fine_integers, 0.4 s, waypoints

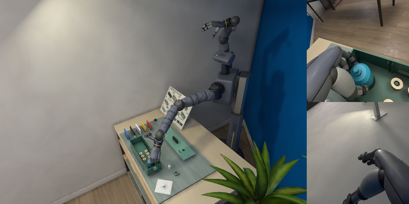R 222 8 826, 68 7 -73, 59 54 60, 96, tips 15 -12 123, 21 106 124, 4 106 125, -13 107 122, -28 104 102. L 349 877 78, 24 9 -97, 32 -95 -1, 32, tips 15 -14 124, 15 -77 125, 7 -45 63, -10 -43 56, -22 -42 51. Base. Camera -243 1629 1219, 47 -70 -53, -86 -51 -10
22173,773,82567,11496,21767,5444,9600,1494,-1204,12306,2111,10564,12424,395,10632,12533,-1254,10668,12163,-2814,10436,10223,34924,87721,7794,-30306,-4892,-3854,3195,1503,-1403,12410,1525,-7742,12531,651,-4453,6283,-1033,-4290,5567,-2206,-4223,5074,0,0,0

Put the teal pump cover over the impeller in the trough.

22207,796,82565,11531,21805,5334,9600,1492,-1200,12307,2113,10562,12425,393,10631,12533,-1256,10666,12164,-2815,10434,10224,34926,87711,7713,-31260,1207,-4017,1772,1570,-2954,12219,1654,-6130,12269,651,-4455,6274,-1056,-4321,5557,-2165,-4221,5063,7,-1,-9
